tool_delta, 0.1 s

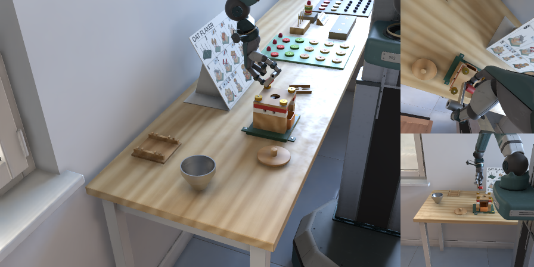R 192 641 1296, 71 56 -44, -31 80 51, 48, tips 16 4 125, 15 89 125, 6 45 63. Base. Camera 849, -3 54 84, 100 5 0

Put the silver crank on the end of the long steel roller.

R499500500500500500485t500515500i501485500m500500500 B445500491
